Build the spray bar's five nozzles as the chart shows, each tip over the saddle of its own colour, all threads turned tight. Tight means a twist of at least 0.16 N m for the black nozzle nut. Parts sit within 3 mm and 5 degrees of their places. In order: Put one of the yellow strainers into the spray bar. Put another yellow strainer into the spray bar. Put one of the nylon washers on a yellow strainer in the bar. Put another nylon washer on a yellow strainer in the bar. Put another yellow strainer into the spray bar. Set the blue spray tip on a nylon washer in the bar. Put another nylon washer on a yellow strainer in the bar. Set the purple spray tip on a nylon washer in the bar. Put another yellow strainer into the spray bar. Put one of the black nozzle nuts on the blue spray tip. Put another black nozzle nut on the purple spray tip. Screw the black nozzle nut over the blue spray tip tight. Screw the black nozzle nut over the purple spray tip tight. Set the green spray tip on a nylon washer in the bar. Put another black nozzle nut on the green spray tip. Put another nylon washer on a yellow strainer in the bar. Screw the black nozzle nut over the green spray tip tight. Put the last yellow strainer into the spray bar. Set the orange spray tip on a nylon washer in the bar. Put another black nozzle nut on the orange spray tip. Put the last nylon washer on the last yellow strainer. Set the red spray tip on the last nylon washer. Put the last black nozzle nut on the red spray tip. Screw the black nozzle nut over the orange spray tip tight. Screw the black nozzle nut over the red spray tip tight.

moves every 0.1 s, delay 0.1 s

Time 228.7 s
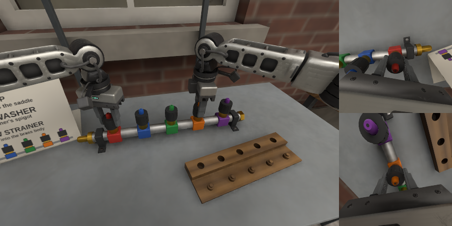C541 R526587351500600500508500400040e582534305 L453587336500600500402500518040e400531286

L500500500500512500500
L500500500500509500500
L500500500500504500500
hold
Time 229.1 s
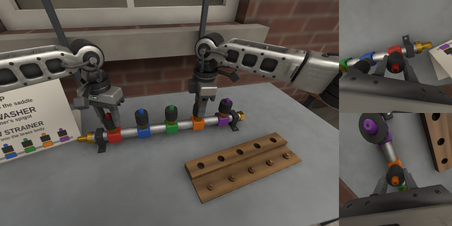C541 R526587351500600500508500400040e582534305 L453587336500600500404500529040e401531286

hold
L500500499500507500500
L500500499500512500500
L500500499500510500500
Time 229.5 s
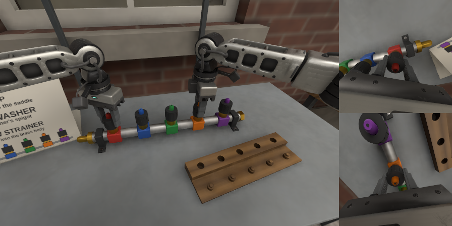C541 R526587351500600500508500400040e582534305 L453587336500600500406500534040e401531286

hold
hold
R500500499500500500540 L500500500500502500540
R500500499500500500540 L500500500500502500540
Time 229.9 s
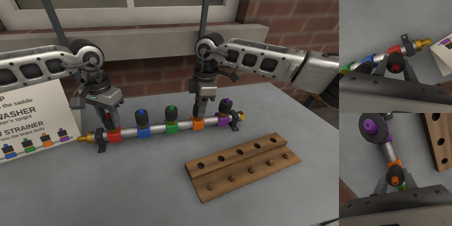C541 R526587351500600500508500400040e582534305 L453587336500600500408500539045e400531286

R500500500500500500540 L500500500500501500524
hold
R500500500
hold
R500498500 L500498500
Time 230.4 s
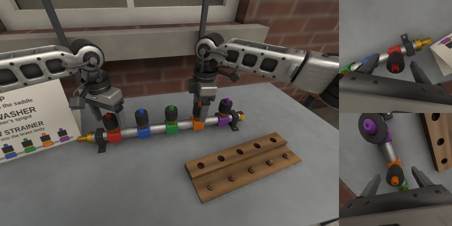C541 R526587351500600500508500400085e582534306 L453587336500600500408500540085e401532287

R500492500 L500492500
R500483500 L500483500
R500471499 L499471499
R503464497 L498463497
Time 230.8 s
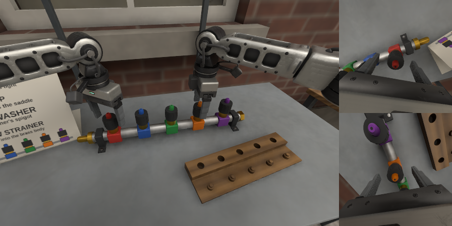C541 R526580351500600500508500400085e582531305 L453580336500600500408500540085e401529286

R514469486500499500500 L489469484500496500500
R526479475500497500500 L480480471500493500500
R533487468500496500500 L475487464500490500500
R534491467500495500500 L474491463500488500500
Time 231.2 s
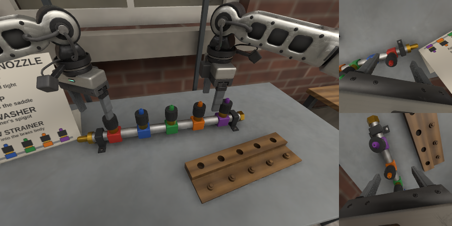C541 R534570344500600501511501401085e589527302 L447571328500600501406500533085e395525281

R534494467499495500500 L473494463499488500500
R533496467499496500500 L474495464499489500500
R529498472500497500500 L478498468499491500500
R522500478500498500500 L482500474499494500500e484501473
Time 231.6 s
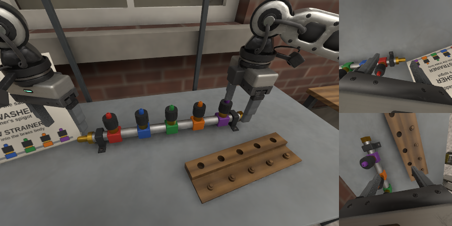C541 R548568330500600501517501401085e605528291 L436568312500600500401500517085e383525267

R514502486 L488502484e490498481
R508503492 L493503491e495501490
R504503497 L497503496e498502496
R501502499
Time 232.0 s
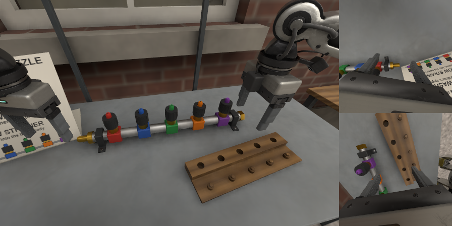C541 R554568324500600501518501402085e612529284 L431568306500600500401501513085e378525259

hold
hold
hold
hold
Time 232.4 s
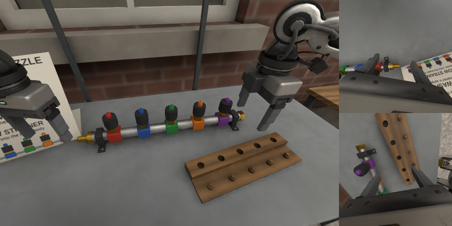C541 R554569324500600501518501402085e612529284 L431569305500600500401500513085e378526258

hold
hold
hold
hold
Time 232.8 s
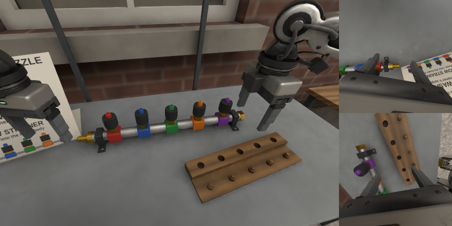C541 R554569324500600500518501402085e612529284 L431569305500600500401500513085e378526258

done
